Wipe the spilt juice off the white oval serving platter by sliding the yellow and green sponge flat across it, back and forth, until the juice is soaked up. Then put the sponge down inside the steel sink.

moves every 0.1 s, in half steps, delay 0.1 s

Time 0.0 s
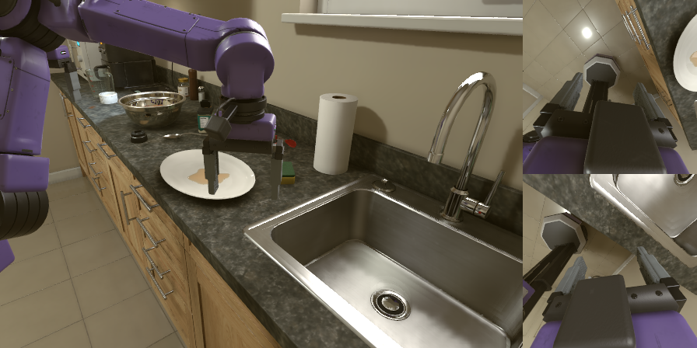C527 R493569369500600500599500486094e412502386 L366555465500600500599500486094e303510410

hold
R504504515502500501500
R509512537504498500500
R517522570507496499500 L500500500
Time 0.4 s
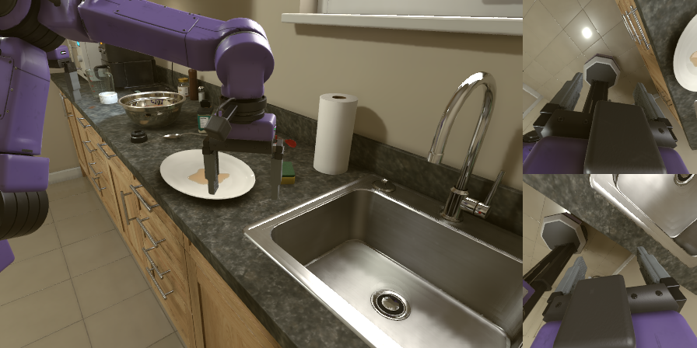C527 R493569370500600500599500486094e412502386 L366555465500600500599500486094e303510410

R525530601512494499500e518512518
R531536624513492500500e524518523
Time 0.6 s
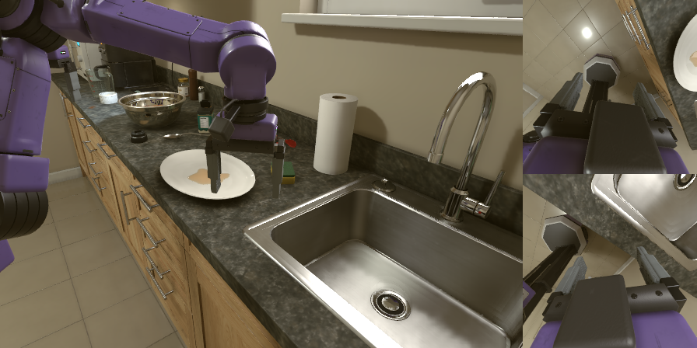C527 R495571375500600502599500487094e413503387 L366555465500600500599500486094e303510410

R532538635515492501500e532520526
R534540641516492499500e534522525
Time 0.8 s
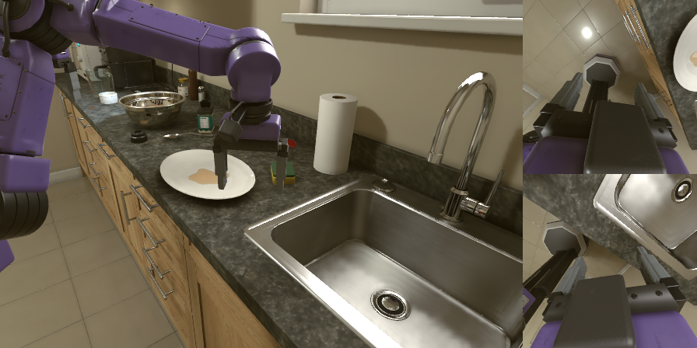C527 R497574385500600505599500489094e415505389 L366555465500600500599500486094e303510410

R533540643516492499500e537524525
R533542643516492499500e541528526
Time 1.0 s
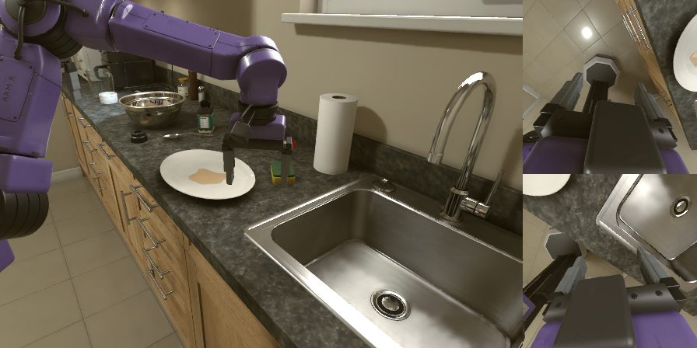C527 R500577395500600509600501491094e418506391 L366555465500600500599500486094e303510410

R533542643516492499500e545532526
R535542644518492500500e547536527
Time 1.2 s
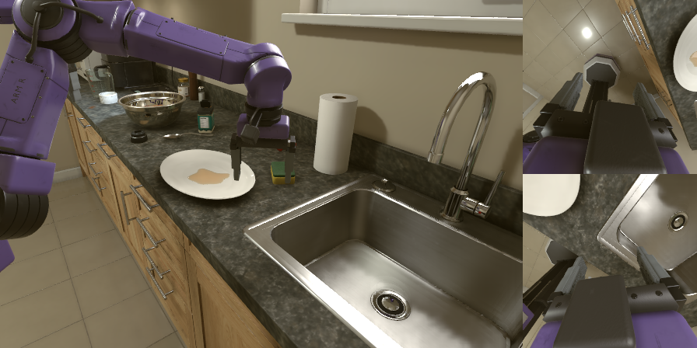C527 R503580406500599513600501493094e422509393 L366555465500600500599500486094e303510410

R535542644518492500500e551542529
R535540644518492500500e553546528
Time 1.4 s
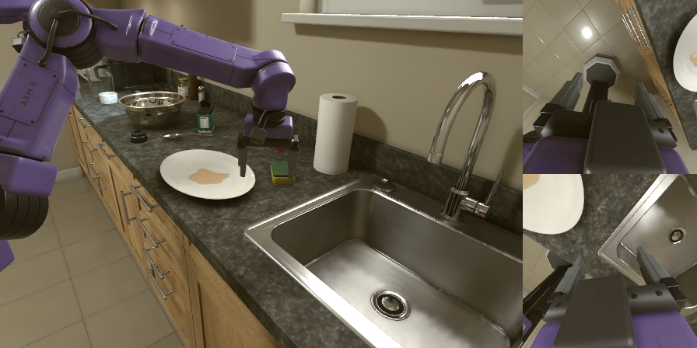C527 R505583416500599517600501496094e426512395 L366555465500600500599500486094e303510410

R533540643519492498500e553552528
R533540643519492498500e556558527
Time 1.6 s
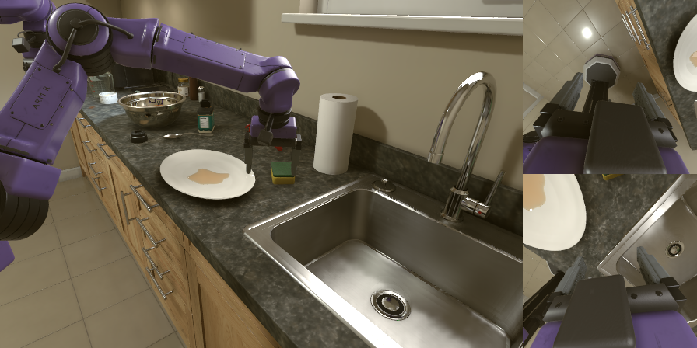C527 R508586427499598521600501498094e430515397 L366555465500600500599500486094e303510410

R534540641517492497500e558566528
R534540641516494499500e563574526
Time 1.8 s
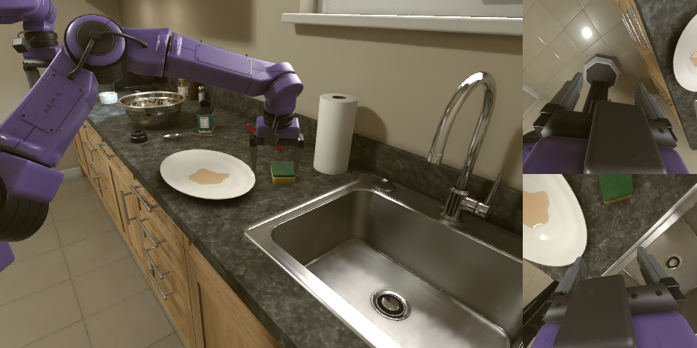C527 R511589438499597525600501500094e434520400 L366555465500600500599500486094e303510410

R533540638516494499500e566584525
R530534623516494499500e561584521
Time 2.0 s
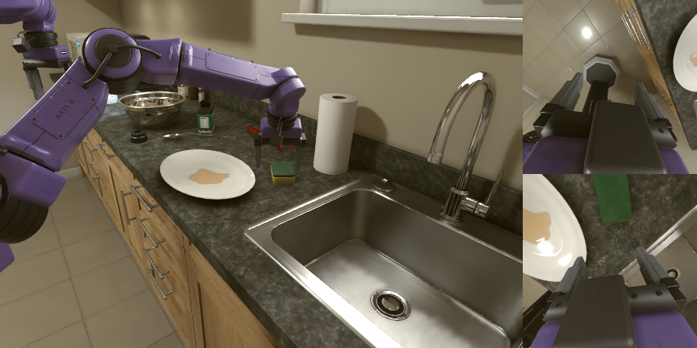C527 R513592448499596528600501502094e439526402 L366555465500600500599500486094e303510410

R526528599e551576514
R518518569510496498500
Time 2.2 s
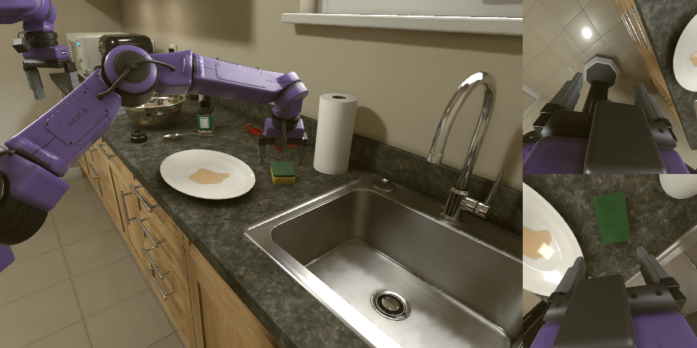C527 R516595458498595532600501504094e443533403 L366555465500600500599500486094e303510410

hold
hold
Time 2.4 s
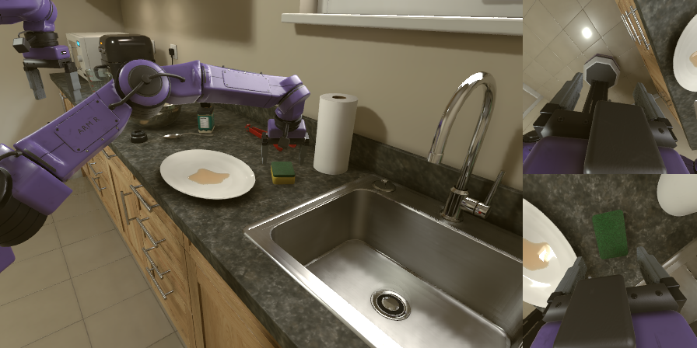C527 R517597464498594534600500505094e446536403 L366555465500600500599500486094e303510410

hold
hold
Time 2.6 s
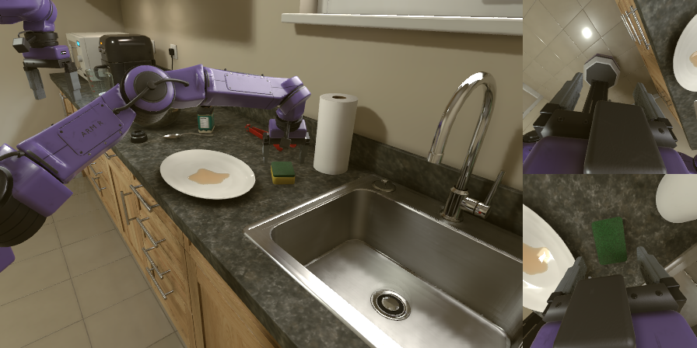C527 R517597464498594535600500505094e446537403 L366555465500600500599500486094e303510410

hold
R500518509
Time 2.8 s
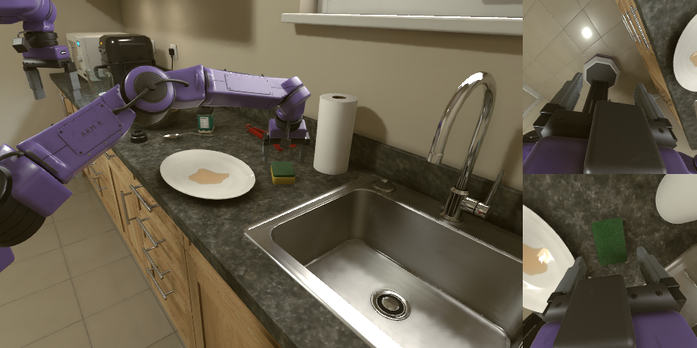C527 R517597464498594535600500505094e446537403 L366555465500600500599500486094e303510410

R501536516
R501558525
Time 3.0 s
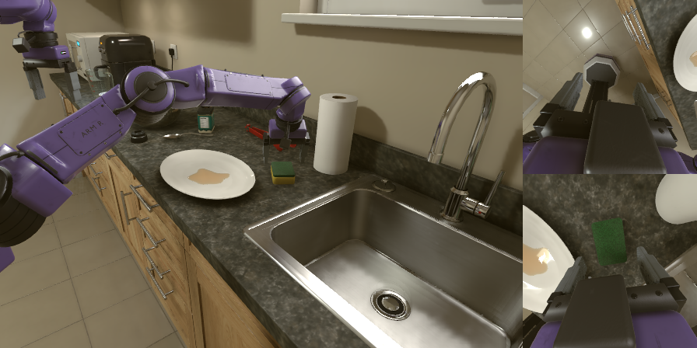C527 R517598465498594535600500505094e447538404 L366555465500600500599500486094e303510410

R503568530
R502564528500502500500
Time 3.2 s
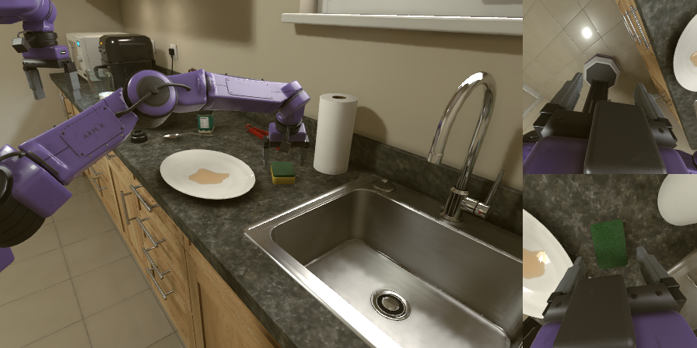C527 R518602467498594535600500505094e448542405 L366555465500600500599500486094e303510410

R502552523
R499532515
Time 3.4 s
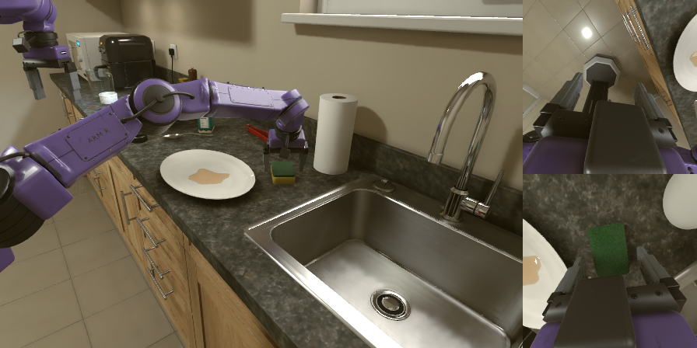C527 R518608469498594535600500505094e449545405 L366555465500600500599500486094e303510410

hold
hold
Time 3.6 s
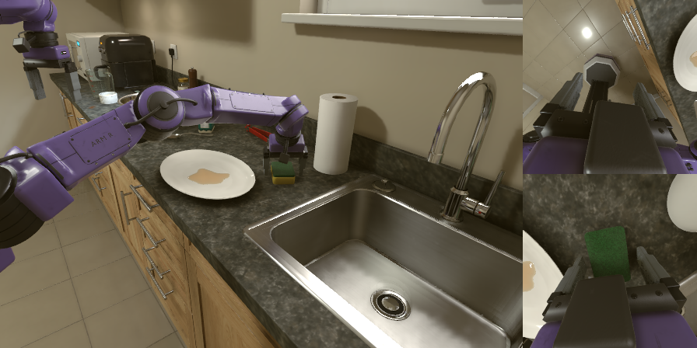C527 R518610470499594535600500504094e449547406 L366555465500600500599500486094e303510410

R500502500500500500460
R500500500500500500460
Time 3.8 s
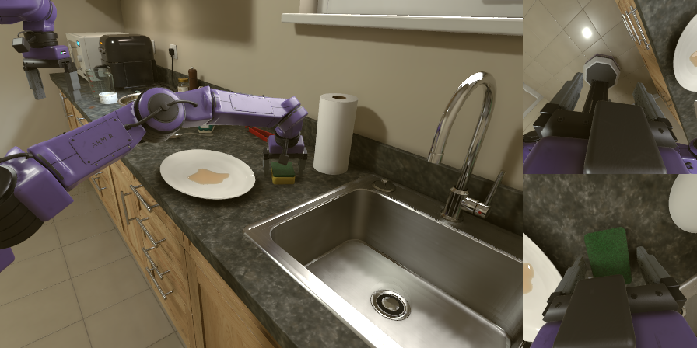C527 R518611470499594535600500504094e449547406 L366555465500600500599500486094e303510410

R500500500500500500467
hold
